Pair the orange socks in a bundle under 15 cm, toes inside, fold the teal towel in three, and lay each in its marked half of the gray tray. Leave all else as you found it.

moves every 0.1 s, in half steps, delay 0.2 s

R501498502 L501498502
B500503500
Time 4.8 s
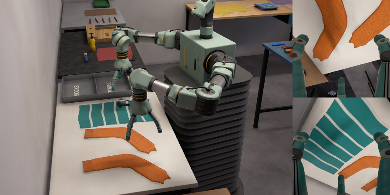C528 R465699672500600500535500406142t500418647i571541647m429541647e461654740 L489702561500600500465500594142t500582647i571459647m429459647e552652531

B501511499
B502522499
R505496493 L505500493 B503533498
B503543498
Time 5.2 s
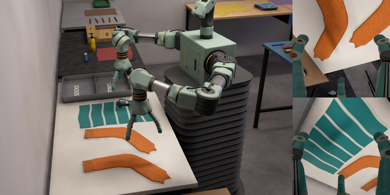C528 R465699670500600499535499406142t500418647i571541647m429541647e462654739 L489701559500600500466500594142t500582647i571459647m429459647e552652529

B504552498
B505558497
B505562497
B505564497
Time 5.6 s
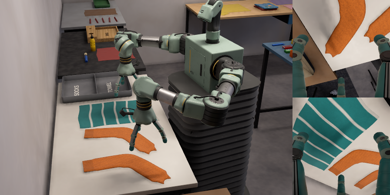C528 R471699651500600500534500406142t500418647i571541647m429541647e466654722 L494702540500600500466500594142t500582647i571459647m429459647e556652512

B505564497
B505562496
B505558497
B504552497
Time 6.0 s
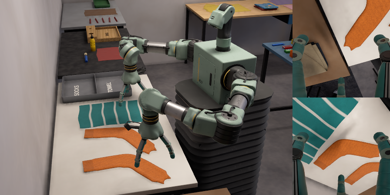C528 R479699622500600500533500406142t500418647i571541647m429541647e476654692 L501702511500600500467500594142t500582647i571459647m429459647e563652480

B503544498
B503535498
B502524499
B501513499
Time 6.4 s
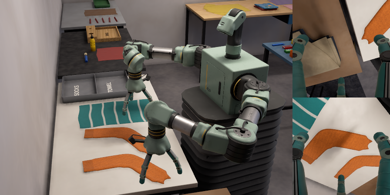C528 R483699605500600500532500405142t500418647i571541647m429541647e481654677 L505702494500600501468499595142t500582647i571459647m429459647e566652465

hold
hold
hold
hold
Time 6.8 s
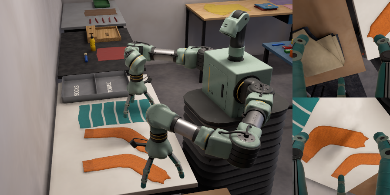C528 R484699602500600500532500405142t500418647i571541647m429541647e483654671 L505702490500600500468500595142t500582647i571459647m429459647e567652458

hold
hold
hold
hold
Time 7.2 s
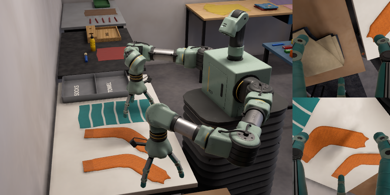C528 R484699601500600500532500405142t500418647i571541647m429541647e483654670 L505702490500600500468500595142t500582647i571459647m429459647e568652458

hold
R490506489500496500500t500508500i493496500m507496500 L500504513500496500500t500492500i493504500m507504500
R477514473500490500500t500512500i490494500m510494500 L500512527500490500500t500488500i489506500m511506500
R456528449500482500500t500511500i490494500m510494500 L498524548500482500500t500489500i490506500m510506500
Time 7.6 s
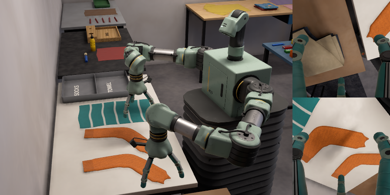C528 R484699602500600500532500405142t500418647i571541647m429541647e483654670 L505702490500600500468500595142t500582647i571459647m429459647e568652458

R439540430500476500500t500509499i491495499m509495499 L496534567500474500500t500491500i491505500m509505500
R428548416500472500500t500506500i491495500m509495500 L495542579500470500500t500494500i490506500m510506500
R423550411498470501500t500505500i491495500m509495500 L496544585500468500500t500495500i490506500m510506500
R423550411499470503500t500505500i490494500m510494500 L496544585498466501500t500495500i491505500m509506500
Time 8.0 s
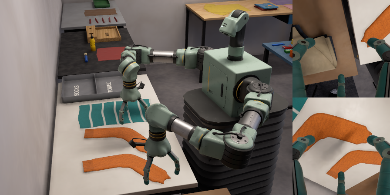C528 R476705592501600500543500410118t500432647i558533647m442533647e481655663 L505707499500600500457500590118t500568647i558466647m442466647e564655460

R423550411499470503500t500507500i490494500m510494500 L497542587498466501500t500493500i490506500m510506500
R423550411499470503500t500508500i490494500m510494500 L496544585501466502500t500492500i490506500m510506500
R423550411498470501500t500508500i490494500m510494500 L495544583501468502500t500492500i490506500m510505500
R428548416498476501500t500508500i490494500m510494500 L497544578500474500500t500492500i490506500m510506500
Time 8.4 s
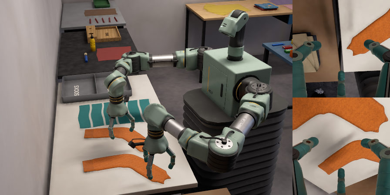C528 R461714575501600501559500419096t500440647i546527647m454527647e479658646 L504715514500600499439501579095t500560647i546473647m454474647e555663465

R434546424499482503500t500508500i490494500m510494500 L496542572500482500500t500492500i490506500m510506500e459550543
R443542433t500509500i489494500m511494500 L499540564500490500500t500491500i489506500m511506500
R453538443t500511500i489494500m511494500 L499538555t500490500i489506500m511506500
R465530457499498503500t500512500i495497500m505497500 L500530543t500488500i495503500m505503500
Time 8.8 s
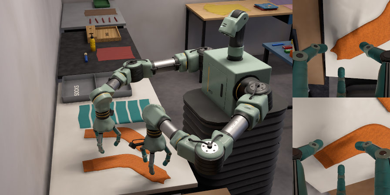C528 R448723560501600501570500428071t500450647i535520647m465520647e481661625 L503724527500600500428500569071t500550647i535480647m465480647e547671472

R476520472t500512500i495497500m505497500 L499522530t500488500i495503500m505503500
R488510486t500512500 L500510518t500487500
Rt500503499i494496498m506496498 Lt500497499i494503498m506503498
Rt500509497i486492494m514492494 Lt500491497i486508495m514508495
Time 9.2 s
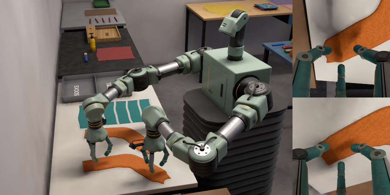C528 R441729552501600501571500430050t500464647i527515647m473515647e487664607 L502729534500600500427500568049t500537647i527485647m473485647e543677478

R505496504498500501500t500503499i497498499m503498499 Lt500497499i497502499m503501499
Rt500510498i492496497m508496497 Lt500490498i492504497m508504497
Rt500500502i508505503m492505503 Lt500500502i508496503m493496503
Lt500501501i507496502
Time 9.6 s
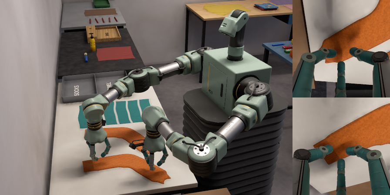C528 R441729552500600500571500430031t500472645i518510644m482510644e488664604 L502729535500600500427500568031t500529645i518489644m482489644e542677478

hold
hold
Rt500499500 Lm498499500
L503494501
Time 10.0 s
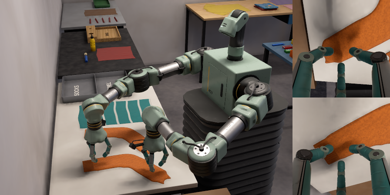C528 R441729552500600500571500430042t500472647i525514646m475514646e488664605 L502729535500600500427500568040t500529646i525486646m476486647e542677478

hold
hold
L502498504
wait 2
R505506504 L501506502
R505516504 L501516502
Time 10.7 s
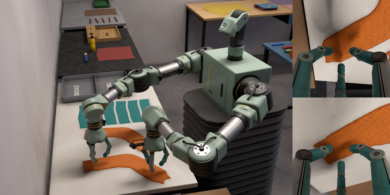C528 R441729552500600500571500430042t500471647i525515646m475515646e488664605 L502729535500600500427500568041t500529646i525486646m475485647e542677478

R505528504 L499528503
R503532505499500503500 L499534503
R503532505 L499534503
R503528505 L501530502
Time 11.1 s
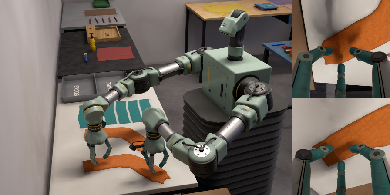C528 R441732552500600500571500430042t500471647i525515646m475515646e488666604 L502732535500600500427500568041t500529646i525486646m475485647e543679478

R505520504 L501520502
R506512504 L503514501
hold
R505506504
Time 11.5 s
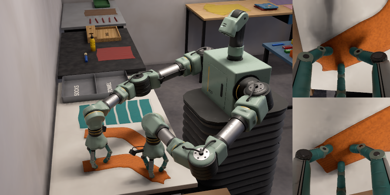C528 R441738552499600500571500430042t500471647i525515646m475515646e489669604 L502738535500600500427500568041t500529646i525486646m475485647e544682479

hold
Lt500501501
Ri500500501m500500501
Rt500504500i498499501m503498501 Lt500497501i497501501m503502501
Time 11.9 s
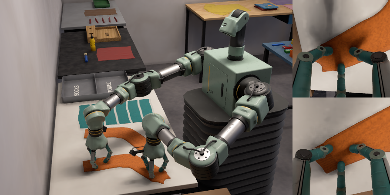C528 R441738552499600500571501430042t500471647i525514646m475514646e489669603 L502738535500600500427500568041t500529646i525486646m475486646e544683479

R505504504t500505500i497498501m504498500 L500502500t500495500i496502500
R505502504t500505500m504498500 L501500502t500495500m504502500
R505500504t500505500i496498500m505498500 L499500503t500494500i496503500m505503500
R507500505t500505500i496498500m504498500 Lt500495500i496502500m504503500
R510500506t500505500i496498500m504498500 L499498503t500495500i496502500m504503500
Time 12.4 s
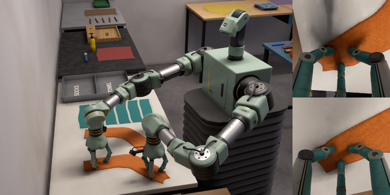C528 R441738552499600500571500430035t500476647i523513646m478513646e489669604 L502738535500600500427500568034t500525647i522487646m478487647e544682479

Rt500505500i496498500m504498500 L500500504t500495500i496502500m504503500
R510500506t500505500i496498500m504498500 L498500505t500495500i496502500m504502500
R510500506t500505500m504498500 L498500505t500495500i496502500m504502500
R510500506t500505500i496498500m504498500 L498500505t500495500i496503500m504502500
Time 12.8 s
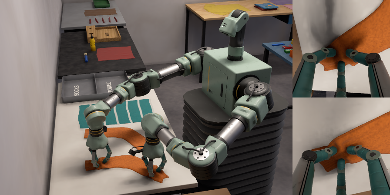C528 R442738552499600500571500430025t500481647i519511646m482510646e488669606 L501738535500600500427500568023t500519647i518489646m483490647e543682480

R510500506t500505500i497498500m504498500 L498500505t500495500i496503500m504502500
R510500506t500505500i497498500m504498500 L498500505t500495500i496503500m504503500
R510500506t500505500i497498500m504498500 L498500505t500495500i496503500m504503500
Rt500505500i497498500m504497500 L498500505t500494500i496503500m504503500
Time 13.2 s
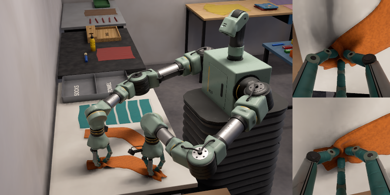C528 R443738552499600500571501430015t500487647i515509646m486508646e488669607 L500738536500600500427500568013t500513647i514492647m487492647e542682480

R509500504t500505500i497498500m504497500 L498500505t500494500i496503500m504503500
R510500506t500505500i496498501m505497500 L498500505t500494500i495503500m505503500
R510498506t500506499i496497500m505497499 L498496505t500499499i494504499m506504499
R507478505t500502499i495497500m502498499 L498476505t500496498i497503498m503503498
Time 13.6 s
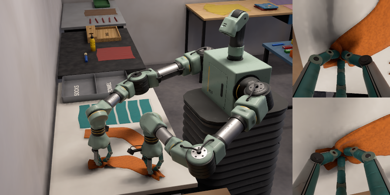C528 R444738553499600500571501430008t500492647i512507646m489507647e487669609 L500738537500600500427500568006t500509648i511494647m490494648e542682481

R505450504i494496499 L500450504t500486493i486509491m514510491
R504418503499500498500i494496499 L500418504t500477488i477514483m524514483
R504400503i493496499 L502400504t500473483i471518476m530518475e485444497
R505404504t500503499i496497498m503499499 L504402503i471518476
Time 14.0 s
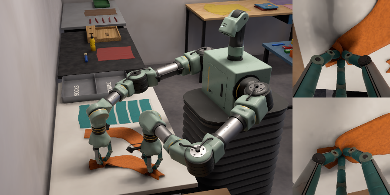C528 R444735553499600500571501430005t500492648i510506648m490506648e486667611 L499734537500600500427500568003t500508648i509494648m491494648e540680481

R503422505502500499500t500512494i486492491m513493493 L504420503
R504452503t500520488i476486481m523487484 L502450504
Rt500525483i470482474m528484477
hold
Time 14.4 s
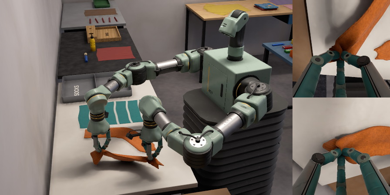C528 R444718553499600499571500430002t500493648i508506649m492505647e484657612 L499718538500600500427500568002t500507648i508493647m492493648e538670481

R502498504t500524484
hold
hold
hold
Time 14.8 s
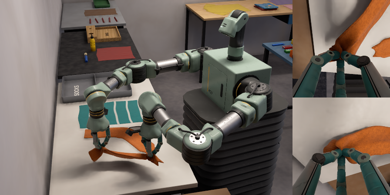C528 R444716553500600500571500430000t500494647i508506648m493505646e485656612 L499715538500600500427500568002t500507648i508493647m492493648e538668481

R505496504
R505494506
hold
hold
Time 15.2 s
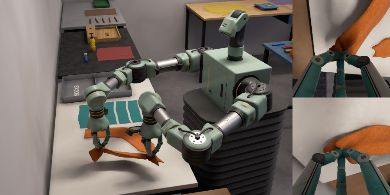C528 R444716553500600500571500430000t500494647i508506648m493505646e485656612 L499715538500600500427500568002t500507648i508493647m492493648e538668481

hold
hold
hold
hold
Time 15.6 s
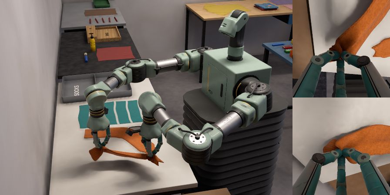C528 R445715554500600500571500430000t500494647i508506648m493505646e484655612 L499715538500600500427500568002t500507648i508493647m492493648e538668481

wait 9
R503496523500502500500 L500496518
R502496548500504500500 L498496539500504500500
R499494586500508500500 L494494573500508500500
R498494615499510498500 L494494598500510500500
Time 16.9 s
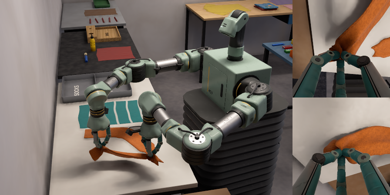C528 R445715555500600500571501429000t500494647i508506648m493505646e484655613 L499715539500600500427500568002t500507648i508493647m492493648e537668481

R498492636499514498500 L491492615500512500500
R499492642499514498500e487512637 L492492621500512500500e443504594
R499492642500514500500 L492492621500514500500e445502602
R498494640500512500500 L493494618501514502500e452504603
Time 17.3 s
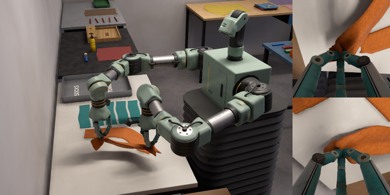C528 R444715575500600500566500425000t500494647i508506648m493505646e479655634 L497715556500600500432500573002t500507648i508493647m492494648e529667492

R499496638500512500500 L492496616501512502500e458498602
R498498636500512500500 L494498615501510502500e464500606
R500508632 L495510613500508500500e472508604
R500522623502504499500 L497524603501506502500e479510596
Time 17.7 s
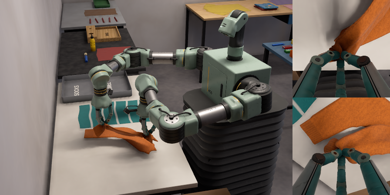C528 R443714601499600499560500420000t500494647i508505648m493505647e480657659 L496714578500600500437500578002t500507648i508493647m492494648e520667511

R498542589 L494542573e489514566
R492556547 L490556537e498524535
R485560501 L482560496e505534502
R478558471 L477558469e510540484
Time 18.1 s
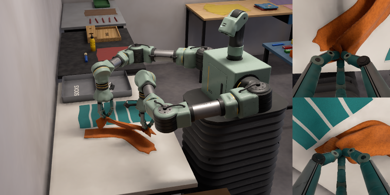C528 R442720621500600500557500418001t500494647i508505648m493505647e485659677 L494719595500600499440501580002t500507648i508493647m492494648e515668528

R480554461 L480554461
R483548466 L485550467500500500500
R490538480 L491540478
R495526489 L494526488
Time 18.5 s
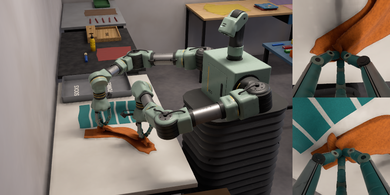C528 R438731617500600500557500418000t500494647i508505648m493505646e484665672 L490730590500600500440500580002t500507648i508493647m492494648e517675526

R499514494 L499514494
hold
hold
hold
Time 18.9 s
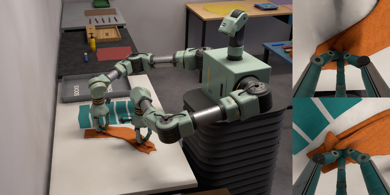C528 R437735615500600500557500418000t500494647i508506648m493505646e483669668 L489735589500600500440500580002t500507648i508493647m492494648e518678525

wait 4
L503498496
hold
hold
hold
Rt500523485i471482476m526484479 L502496499i472518477m529518476
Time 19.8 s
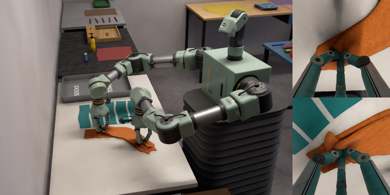C528 R437735615500600500557500418000t500494647i508506648m493505647e483669668 L489736588500600500440500580002t500507648i508493647m492494648e518678524

R504492498t500509492i484490486m514491488 L502492499t500485489i481513485m519513484
R504476498t500481500i511505498m488506499 L502474499t500504496i500502495m500502495
R502456499t500463500i530517499m471516501 L504456495t500518499i514494499m486494499
R502440499t500463501i532518500m470518502 L510438484500498500500t500519500i516492500m484492500
R510438497t500475500i527516500m473516501 L519434463500494500500t500518501i517491502m484491502
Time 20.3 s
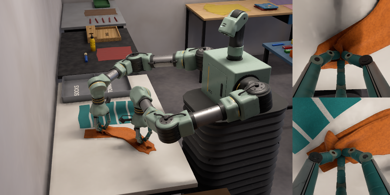C528 R437734615500600500557500418008t500487646i510506645m490505644e483668668 L489733588500600500440500580004t500510646i509494645m491495646e518677524

R528454485t500489499i512507499m487508499 L531444428500486500500t500507500i508496501m492495501e514476430
R553474468t500496500 L544458397500480500500t500501500i502499500m498499500e529490400
R584490448m498501500 L551472375500478500500e544500381
R609494435500498500500 L554474369500476500500e554498378
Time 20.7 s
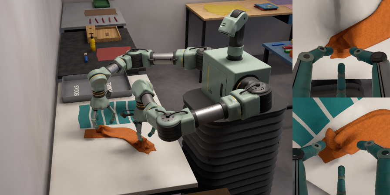C528 R439725614500600500557500418077t500454647i540523646m460523646e483663670 L492723580500600500436500577040t500528646i525486646m476486647e518671518

R623496428 L555476366499476498500i499500500
R626496426499498498500 L556476368499476498500
R626496426499498498500 L556476368499476498500
R626498426 L556476368500476500500
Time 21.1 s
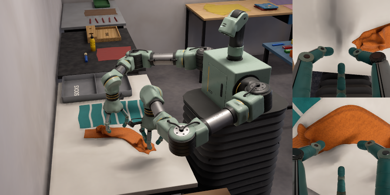C528 R458724602499600500558501418079t500453647i541523646m459524647e483664669 L501719556499600500425500566038t500527647i524486646m476487646e527670495

R625498427500496500500 L555476366500476500500e600492397
R619502430 L553476367500476500500
R606514439 L554476369499476498500
R591526449 L554476369499476498500
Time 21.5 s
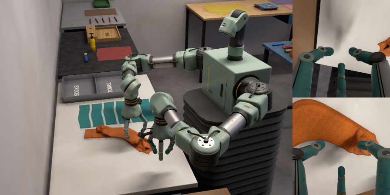C528 R480724589499600500559500419079t500453647i541523646m459524647e481667661 L511715532499600500416499554038t500527647i523486646m476487646e543668475

R569528463 L555476371499476498500
R550524474 L552478377499476498500
R527514486 L543480399500480500500
L530484426500486500500
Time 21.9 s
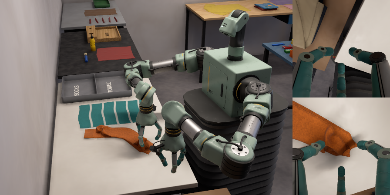C528 R496729579499600500560500420079t500453647i541523646m459524647e481673648 L522711506500600500408500539038t500527647i523486646m476487646e571663457

R503500501 L518490461
L508494485
hold
hold
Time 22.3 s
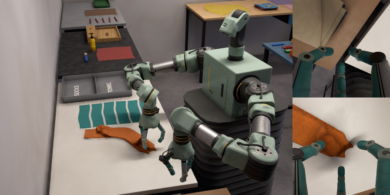C528 R498730578500600500560500420079t500453647i541523646m459524647e481674646 L526709496500600501406500534038t500527647i523486646m476487646e580662454

hold
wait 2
L500498504
R498498501 L501498506
hold
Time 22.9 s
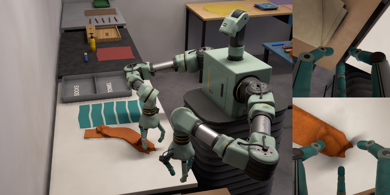C528 R498730578500600500560500420079t500453647i541523646m459524647e481674646 L526709495500600500406500534038t500527647i523486646m476487646e581661453

hold
hold
R501506502503498501500t500504500i496498500m504498500
R501514502504498503500t500505500m504497500
R501526502506496504500t500505500i496498500m504497500
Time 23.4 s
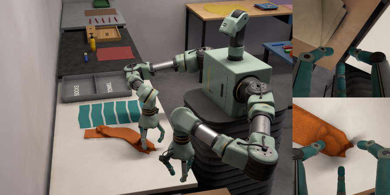C528 R498730578500600500560500420079t500453647i541523646m459524647e481674646 L526709496500600500406500534038t500527647i523486646m476487646e580662453

R501532502507498505500t500505500i496498500m504497500
R499534503505498504500t500505500i496498500m504498500
R499530503t500505500i496498500m505498500
R502518504t500505500i496498500m505498500
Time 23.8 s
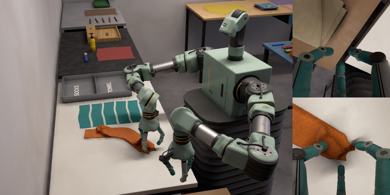C528 R497734578498600503561504421069t500458647i537521646m463521647e481675644 L526709496500600500406500534038t500527647i523486646m476487646e580662453

R502508504t500505500i496497500m505497500 L500496504
Rt500506500i496497500
Rt500506500i496497500m504497500
Rt500506500i496498500m504498500
